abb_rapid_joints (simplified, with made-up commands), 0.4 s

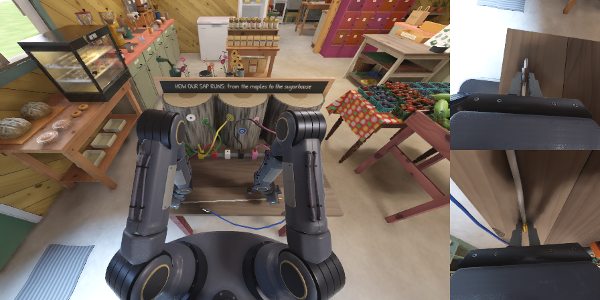R joints -18 56 -18 122 -78 36 172, 358 -266 15, 2 -50 -87, 100 3 0, 12. L joints -24 58 -27 125 -74 27 173, 337 279 15, -2 50 -87, 100 4 0, 14. Torso joints 562. Base. Head 0 50. Camera 49 0 772, 64 0 -77, 0 -100 0
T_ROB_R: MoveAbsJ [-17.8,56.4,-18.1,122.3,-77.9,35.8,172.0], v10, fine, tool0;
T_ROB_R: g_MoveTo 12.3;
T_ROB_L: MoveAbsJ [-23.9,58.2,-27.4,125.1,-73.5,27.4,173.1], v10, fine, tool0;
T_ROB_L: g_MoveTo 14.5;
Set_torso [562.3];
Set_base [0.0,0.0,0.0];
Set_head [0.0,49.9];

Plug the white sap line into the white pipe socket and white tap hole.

T_ROB_R: MoveAbsJ [-17.8,54.9,-17.7,122.7,-76.7,36.5,170.3], v20, fine, tool0;
T_ROB_R: g_MoveTo 0.4;
T_ROB_L: MoveAbsJ [-24.6,56.8,-28.1,125.3,-71.2,27.6,170.2], v20, fine, tool0;
T_ROB_L: g_MoveTo 0.0;
Set_base [-0.1,0.0,0.0];
